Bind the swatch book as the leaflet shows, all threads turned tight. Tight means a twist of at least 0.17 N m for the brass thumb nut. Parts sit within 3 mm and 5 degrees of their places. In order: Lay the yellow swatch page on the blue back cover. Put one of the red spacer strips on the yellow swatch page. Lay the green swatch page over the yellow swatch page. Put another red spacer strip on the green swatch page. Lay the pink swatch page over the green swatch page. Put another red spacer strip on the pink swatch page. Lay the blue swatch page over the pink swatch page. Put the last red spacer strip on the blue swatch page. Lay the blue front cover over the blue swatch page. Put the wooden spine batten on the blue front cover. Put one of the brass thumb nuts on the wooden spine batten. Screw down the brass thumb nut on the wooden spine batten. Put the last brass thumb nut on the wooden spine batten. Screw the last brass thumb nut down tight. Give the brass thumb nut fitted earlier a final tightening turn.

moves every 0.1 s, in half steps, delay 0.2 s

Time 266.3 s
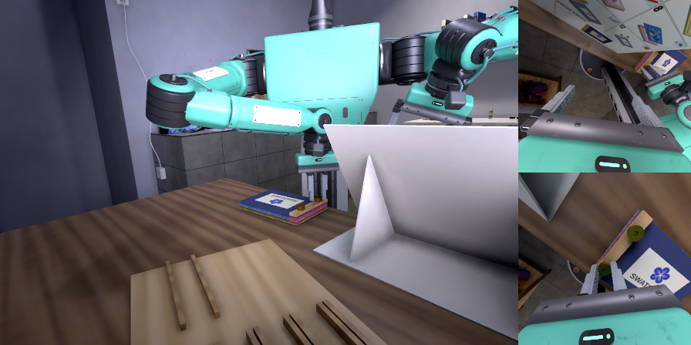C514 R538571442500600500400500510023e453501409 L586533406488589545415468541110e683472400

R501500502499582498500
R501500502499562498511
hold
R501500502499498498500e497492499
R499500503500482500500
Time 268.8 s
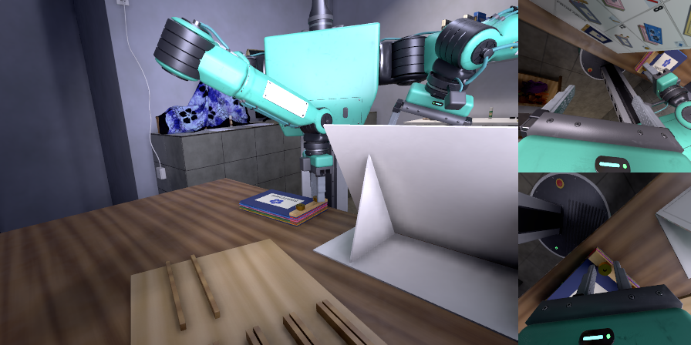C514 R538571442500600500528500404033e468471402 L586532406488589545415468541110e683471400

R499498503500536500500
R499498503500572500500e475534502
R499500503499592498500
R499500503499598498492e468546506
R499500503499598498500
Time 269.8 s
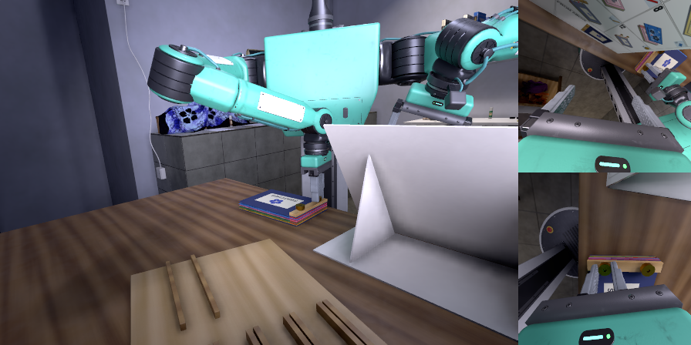C514 R538571442500600500432500427023e459487405 L586532406488589545415468541110e683471400

R499500503502548499500e488522508
R501500502499536498500
R501500502499534498500
R501500502499532498500
R501500502499532498500
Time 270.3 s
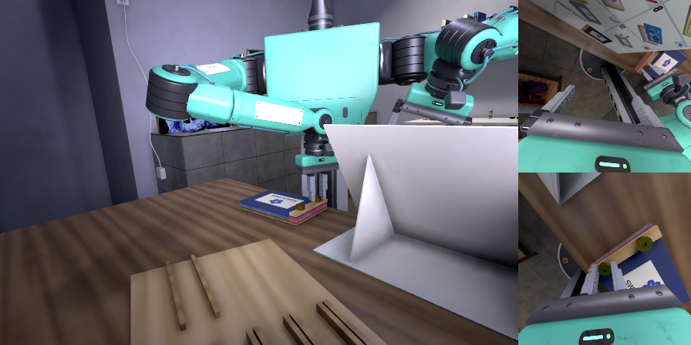C514 R538571442499600500404499472023e456495407 L586532406488589545415468542110e683471400

R501500502499532498500
R501500502499534498500e491512505
R499498503500490500500
hold
hold
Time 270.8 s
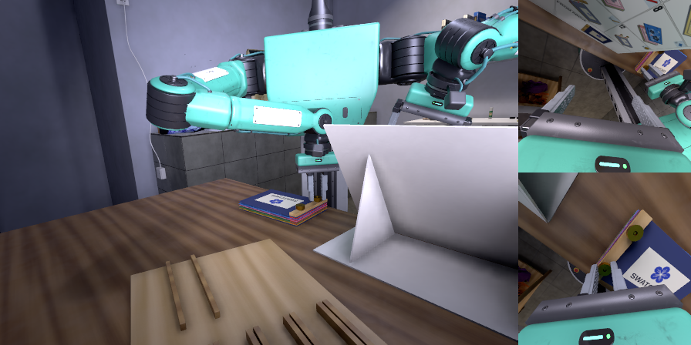C514 R538571442499600500400499499023e455497407 L586533406488589545415468542110e683472400

R499498503500498500504
hold
R499500503500500500511
hold
R501500502499490498500
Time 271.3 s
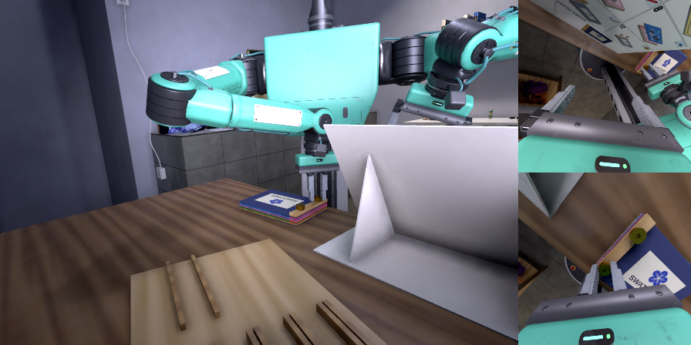C514 R538571442499600500401499488032e455496407 L586532406488589545415468541110e683471400

R501500502499466498500
R499498503500442500500
R499498503500420500500
R501498502500406500500e517452488
R499498503500404500500
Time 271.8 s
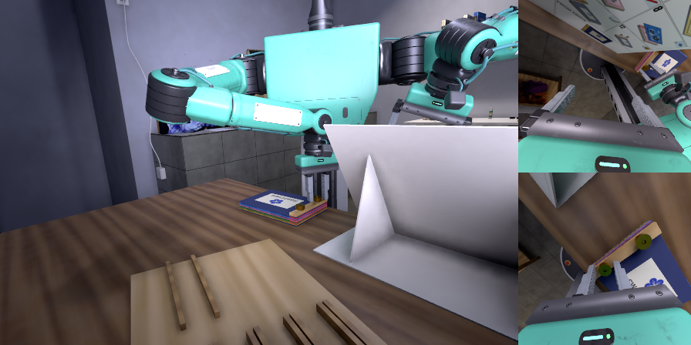C514 R538572442500600500406500465034e456494406 L586532406488589545415468542110e683471400

R499496503498402501500e524444488
R499498503498402501500
R499498503501408502500
R499500503501424502500
R499498503500448500500e518472498
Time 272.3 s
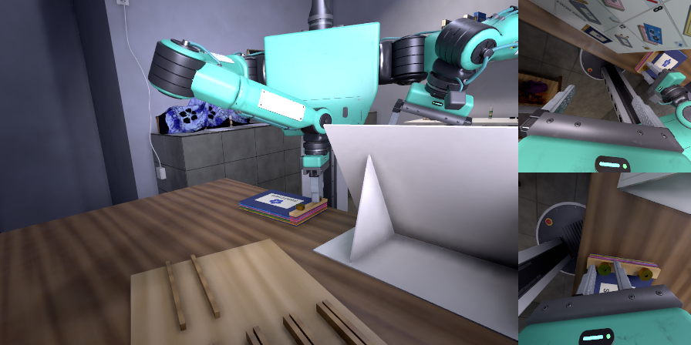C514 R538571442500600500467500406034e462481403 L586532406488589545415468542110e683471400

R499498503500474500500
hold
hold
hold
R501500502499500498466
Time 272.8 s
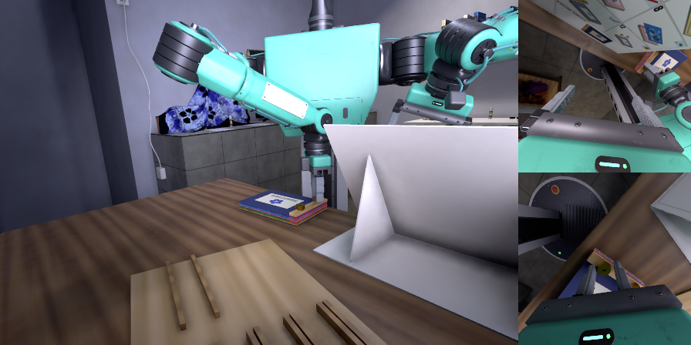C514 R538571442500600500507500400034e465475402 L586532406488589545415468541110e683472400

hold
hold
hold
R499502503500508500500
R499506503500522500500
R499510503500534500500
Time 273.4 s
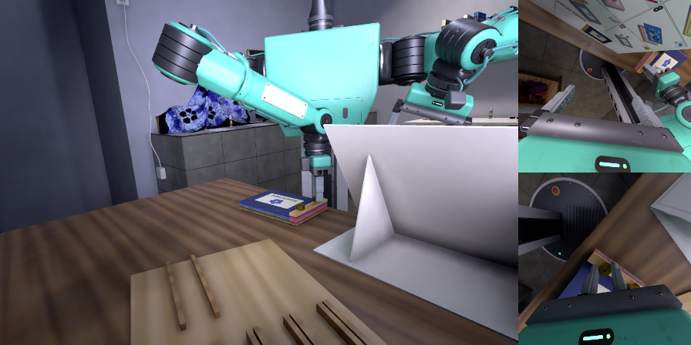C514 R538571442500600500507500400023e465475402 L586532406488589545415468542110e683472400

R499512503500538500500
R499512503500540500500
R499512503500540500500
R499512503500540500500e488524502
R499512503499538498500
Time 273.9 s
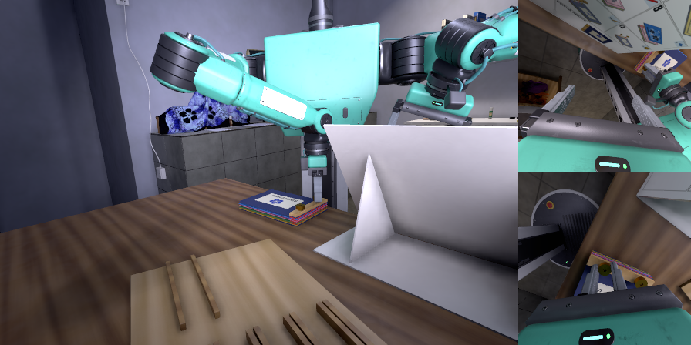C514 R538571442500600500477500403023e462481403 L586533406488589545415468542110e683472400

R499512503499538498500
R499512503502540499500
R497512503502540499500
R497512503500540500500
R499512503500540500500e491526505
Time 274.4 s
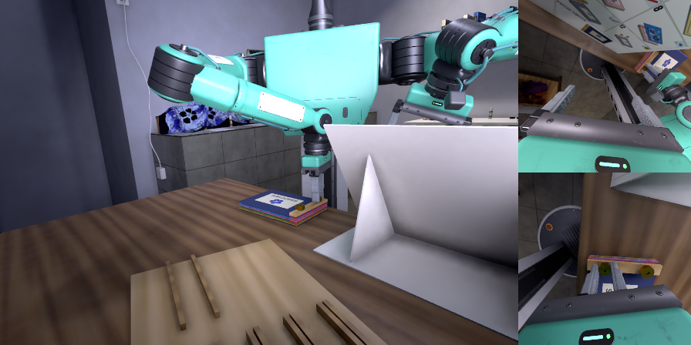C514 R538571441500600500445500416023e459486404 L586533406488589545415468542110e683471400

R499512503500540500500e491526505
R499512504502536499500e491522505
R499512504502526499500e491522505
R499512504500518500500e492518502
R499512504500514500500
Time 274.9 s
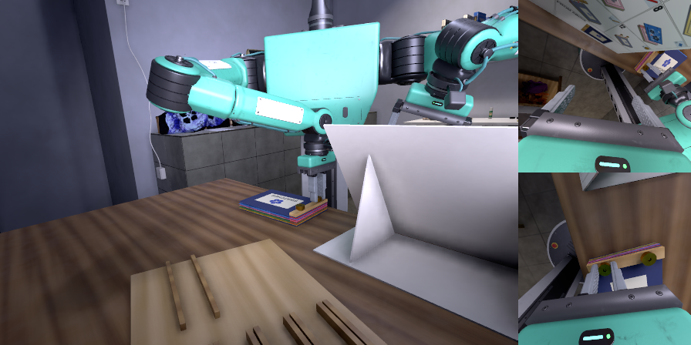C514 R538572441500600500421500438023e457490405 L586533406488589545415468542110e683471400

R499512504500514500500
R499510504502514499500
R499510504502514499500
R499510504500516500500
R499510504500516500500
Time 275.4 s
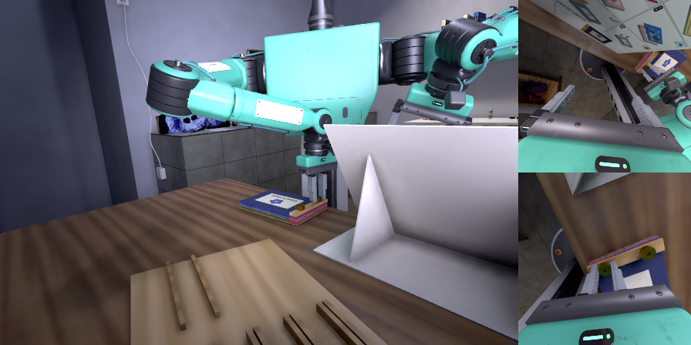C514 R538572441500600500415500447023e457492406 L586533406488589545415468542110e683471400

R499510504502514499500
R499510504502514499500
R499510504499516498500
R499510504499516498500
R499510504502514499500
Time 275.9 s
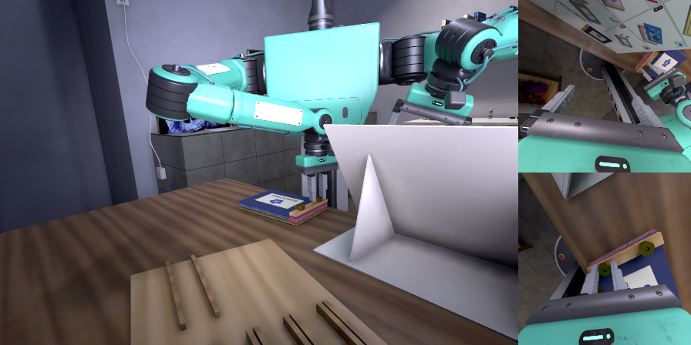C514 R538572441500600500410500457023e456493406 L586532406488589545415468542110e683471400

R499510504502514499500
R499510504502516499500
R499510504500516500500
R499510504500516500500
R499510504500514500500
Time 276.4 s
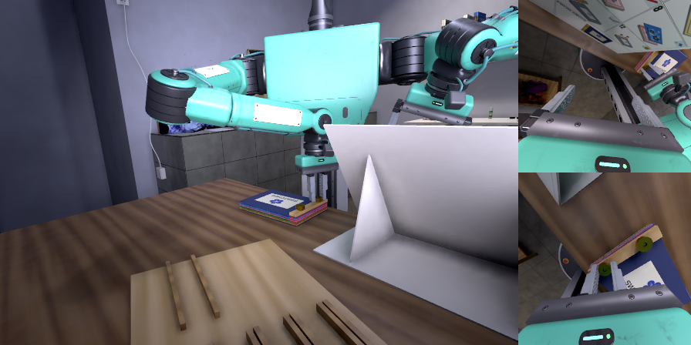C514 R538572441500600500405500467023e455495407 L586532406488589545415468542110e683471400

R499510504502514499500
R499510504502516499500
R499510504502516499500e497508503
R499510504500514500500
R499510503500514500500
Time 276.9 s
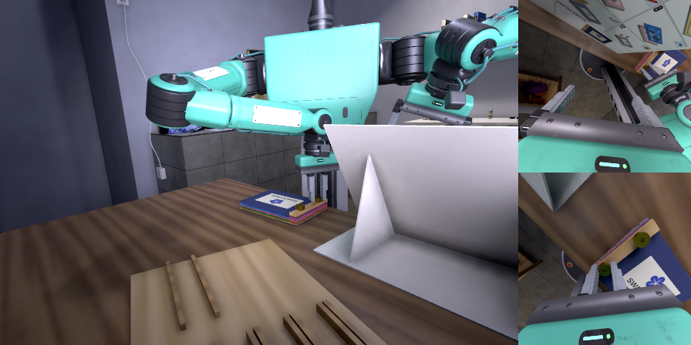C514 R538572441500600500402500480023e454497407 L586532406488589545415468541110e683471400

R499510503502516499500
R499510503502516499500
R499508503500516500500
R499508503500516500500
R499508503500516500500
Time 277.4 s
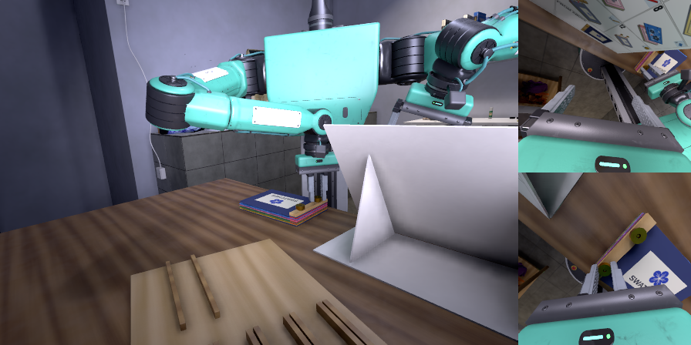C514 R538572442500600500401500490023e454498408 L586532406488589545415468542110e683471400

R499508503499516498500
R499508503499520498500
R499508503500528500500
R499506503500536500500
R499506503500540500500
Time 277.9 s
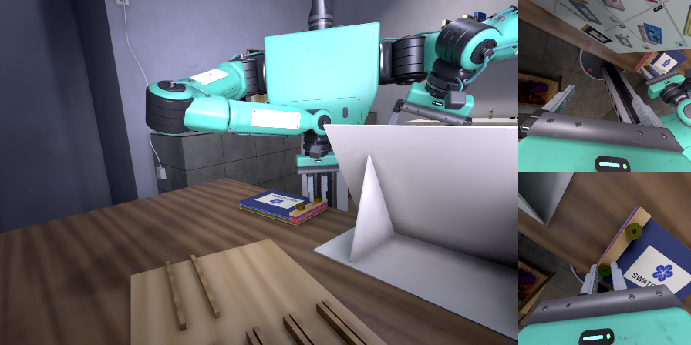C514 R538572442500600500400500506024e453502409 L586532406488589545415468542110e683471400

R499506503500532500500e494516506
R499504503500518500500
hold
hold
R499498503
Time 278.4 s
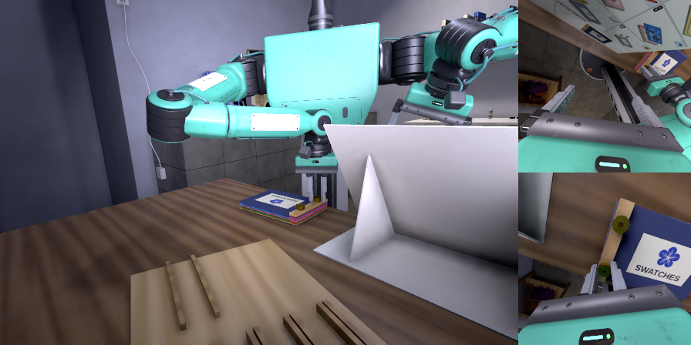C514 R538572442500600500405500530023e452505410 L586532406488589545415468542110e683471400

hold
hold
hold
R499498503500500500511
hold
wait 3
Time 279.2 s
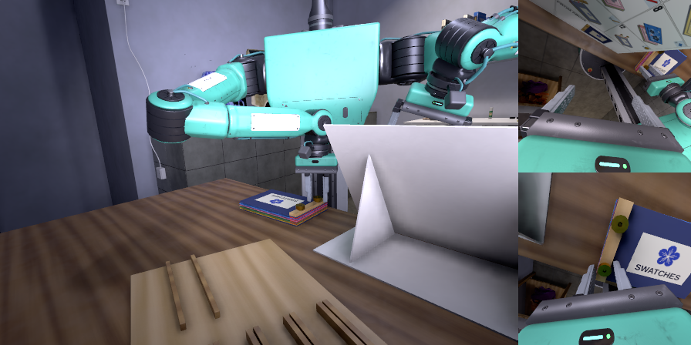C514 R538572442500600500405500530034e452505410 L586532406488589545415468542110e683471400

R501502502500484500500
R501502502500460500500
R499500503500438500500
R499496503500420500500e510454484
R499494503500410500500
R500494500500410500500e516446484
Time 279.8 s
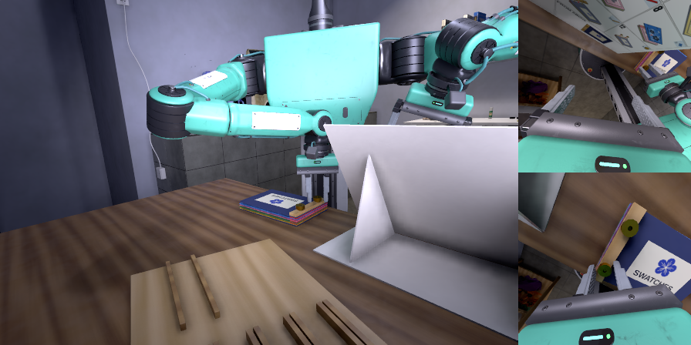C514 R538573442500600500400500497034e454499408 L586532406488589545415468542110e683471400

R501496502500410500500
R499496503498410501500
R499496503498418501500e515454489
R499496503500434500500
R499498503500460500500
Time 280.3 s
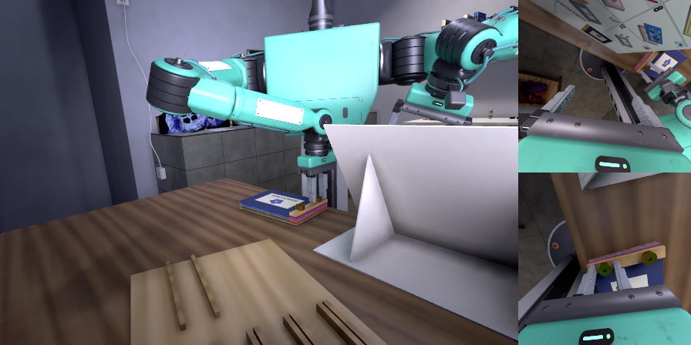C514 R538572442500600500429500429034e458489405 L587532406488589545415468541110e683472400

R499500503500484500500
hold
hold
R499498503500500500466
hold
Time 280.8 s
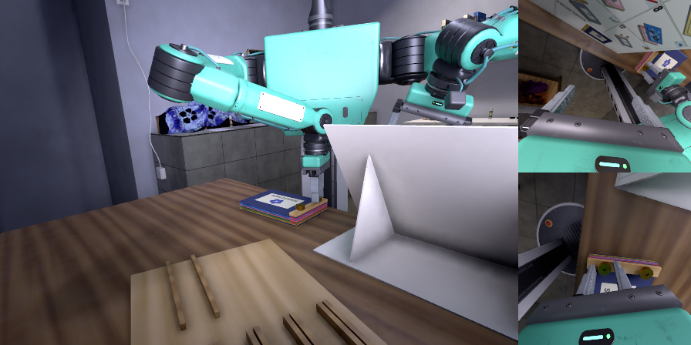C514 R538571442500600500456500410034e460484404 L586532406488589545415468542110e683471400

hold
hold
hold
R501502502500512500500
R501506502499526498500
R499510503499536498500
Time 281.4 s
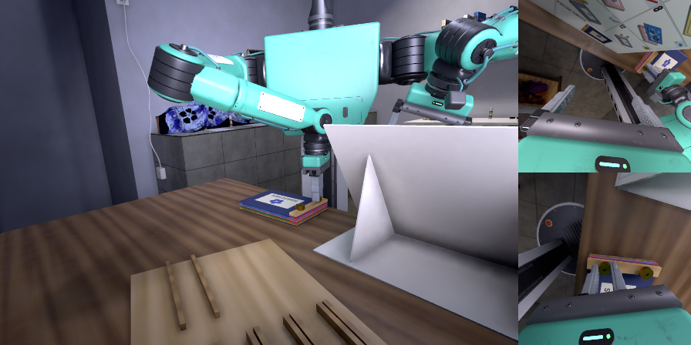C514 R538571442500600500454500411022e460484404 L586532406488589545415468542110e683471400

R499512503500538500500e489524504
R499512503502532499500e493518504
R499512503502524499500
R499512503500518500500
R499512503500516500500
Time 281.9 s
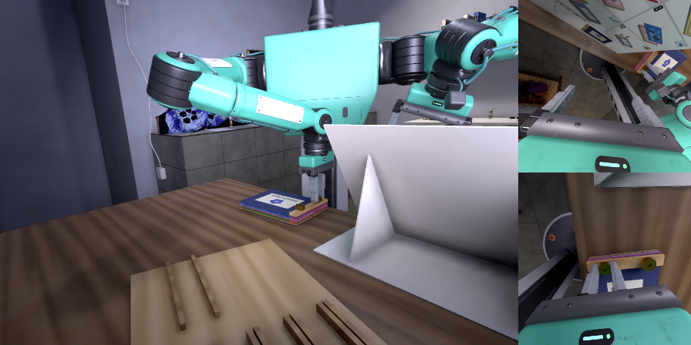C514 R538572442500600500433500426022e458488405 L586533406488589545415468542110e683471400

R499510503500516500500
R499510503500516500500
R499510503500516500500
R499510503500516500500
R499510503500516500500
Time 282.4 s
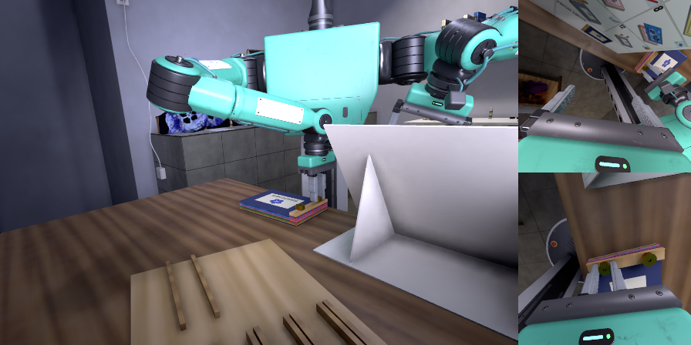C514 R538572442500600500425500434022e458490405 L586533406488589545415468541110e683471400

R499510503500516500500
R499510503501516497500
R499510503501516497500
R499510503500516500500
R498510501500516500500
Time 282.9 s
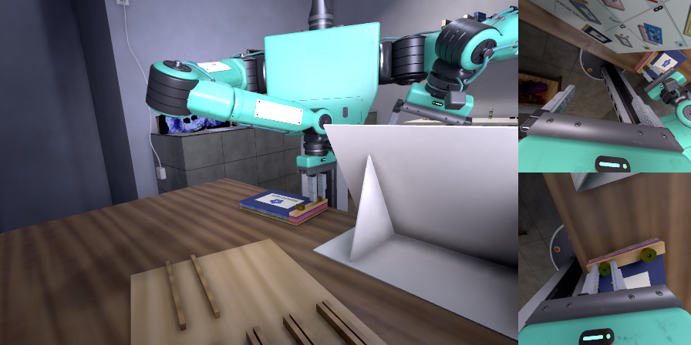C514 R538572442500600500418500443022e456492406 L586532406488589545415468542110e683471400

R498510501500516500500
R498510501500516500500
R499510503500516500500
R499510503500516500500
R499500503500496500500
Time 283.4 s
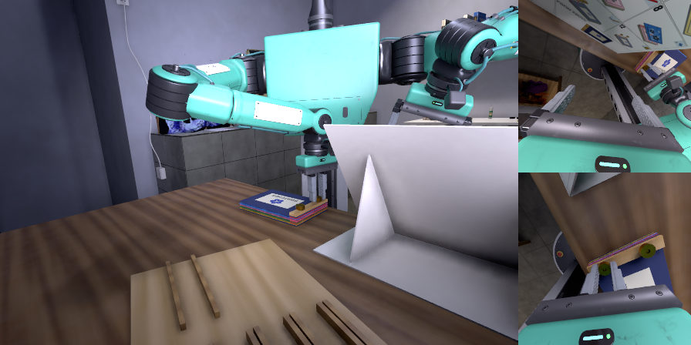C514 R538572442500600500412500452022e456493406 L586532406488589545415468542110e683471400

hold
hold
hold
hold
R499500503500500500514
hold
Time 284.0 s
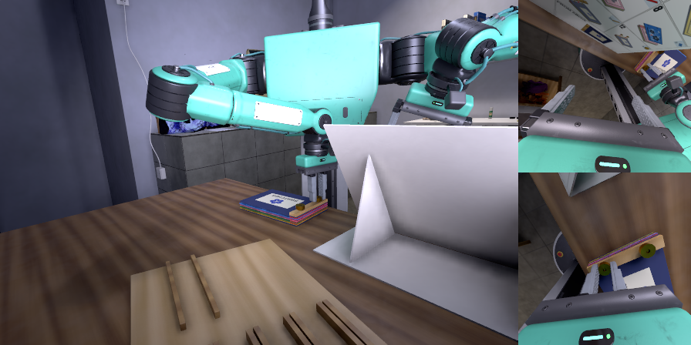C514 R538572442500600500413500450022e456493406 L586532406488589545415468542110e683471400

hold
hold
R498488501
R498468501
R489456491
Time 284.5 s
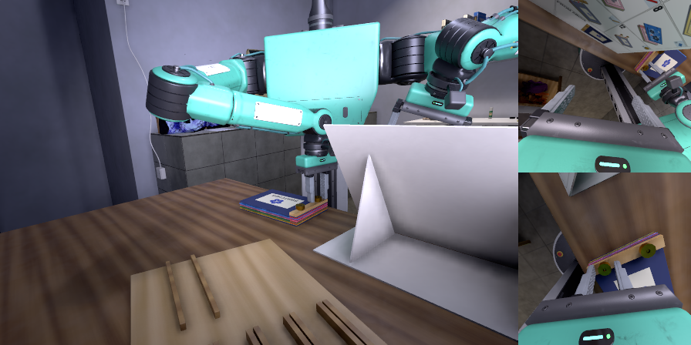C514 R538571442500600500413500450036e456493406 L586532406488589545415468542110e683471400

R468458470
R451470452e429452527
R446486448e424460532
R451496452e441474531
R466500467
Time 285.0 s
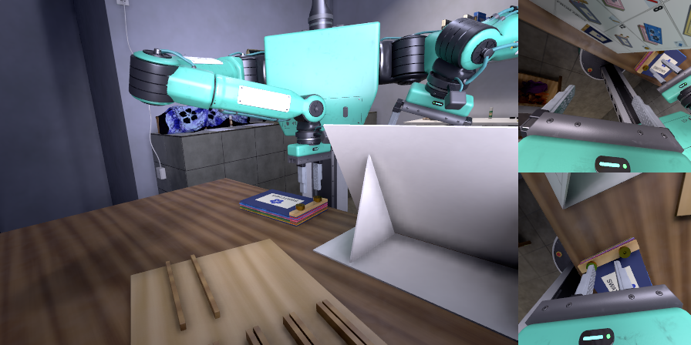C514 R531563434500600500413500450036e447485409 L586532406488589545415468541110e683471400

R479500481
R489500493
R495500497
hold
R498498501
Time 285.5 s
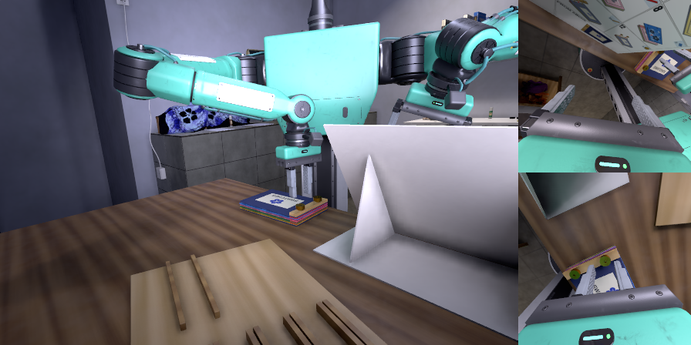C514 R524563428500600500413500450036e437481414 L586532406488589545415468541110e683471400

hold
hold
R499500503
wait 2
R499506503500492500500
R497512505500486500500
R497518505500482500500
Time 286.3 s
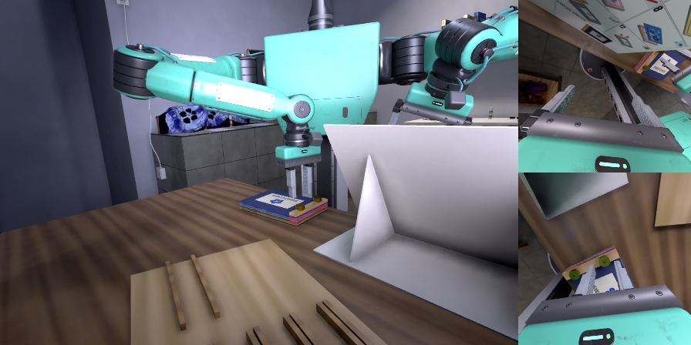C514 R524563427500600500413500451036e437480415 L586532406488589545415468542110e683471400

R499518503500480500500
R499520503500484500500
R499520504500490500500
R499520504500494500500
R499520503
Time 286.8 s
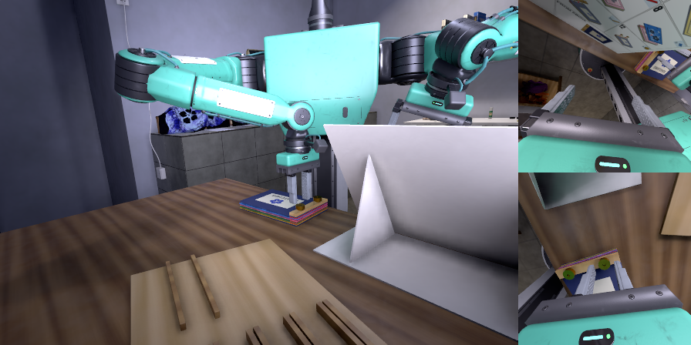C514 R524568428500600500422500437036e437483414 L586532406488589545415468542110e683471400

hold
hold
R501500502
hold
R499498503500500500464
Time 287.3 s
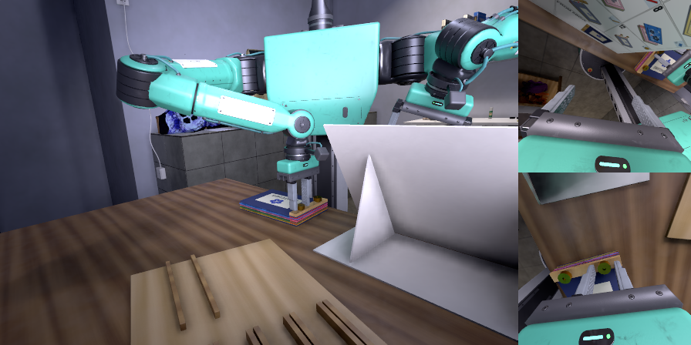C514 R524571428500600500423500436036e438486414 L586532406488589545415468542110e683471400

hold
hold
hold
R499500503499502498500
R499504503499516498500e497504503
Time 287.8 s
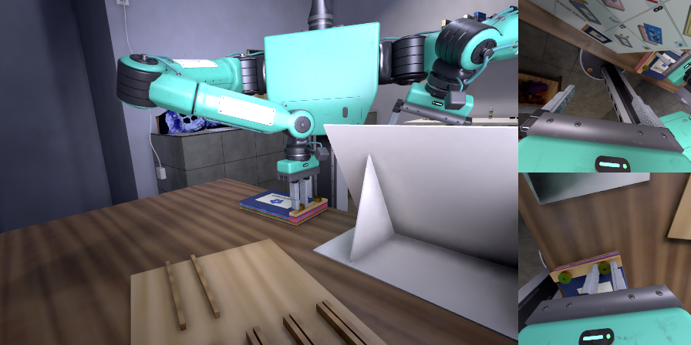C514 R524571428500600501423500436022e438485414 L586532406488589545415468541110e683471400

R499508503500530500500
R498510501500536500500
R498512501500538500500
R498512501500538500500
R498512501500538500500
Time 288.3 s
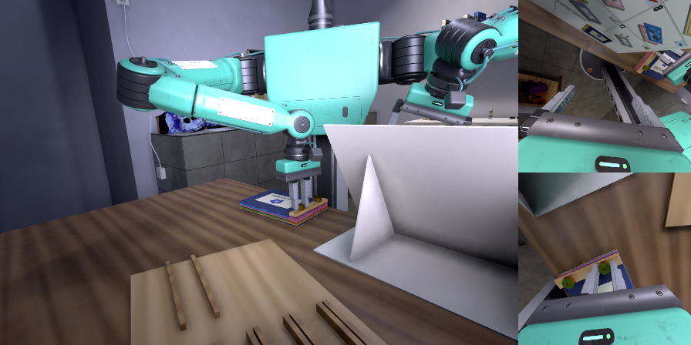C514 R524571428500600500411500455022e437488415 L586532406488589545415468542110e683471400

R498512501500538500500
R498512501500540500500e497520505
R498512501500540500500
R498512501502538499500
R498512501502528499500
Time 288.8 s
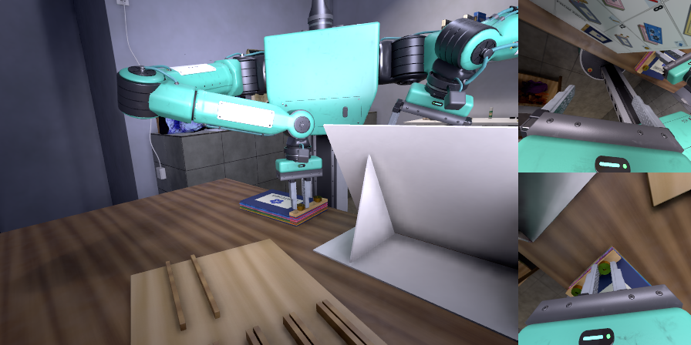C514 R524571428500600500401500487022e436492416 L587533406488589545415468542110e683471400

R498512501500520500500
R498512501500516500500
R498512501500514500500
R498512501500514500500
R496512501500516500500
